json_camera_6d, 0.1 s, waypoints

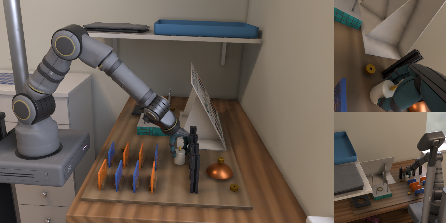R 43 144 1054, -3 94 34, 82 -17 55, 31, tips 13 18 104, 20 62 105, 5 62 105. Base. Camera 1344, 3 -94 -34
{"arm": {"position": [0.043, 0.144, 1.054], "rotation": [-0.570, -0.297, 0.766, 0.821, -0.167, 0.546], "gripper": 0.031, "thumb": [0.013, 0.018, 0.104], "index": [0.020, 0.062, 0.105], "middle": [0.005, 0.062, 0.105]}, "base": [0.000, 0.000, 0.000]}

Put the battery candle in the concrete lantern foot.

{"arm": {"position": [0.045, 0.083, 1.032], "rotation": [-0.570, -0.297, 0.766, 0.821, -0.168, 0.546], "gripper": 0.016, "thumb": [0.014, 0.038, 0.099], "index": [0.019, 0.052, 0.103], "middle": [0.005, 0.051, 0.102]}, "base": [0.000, 0.000, 0.000]}
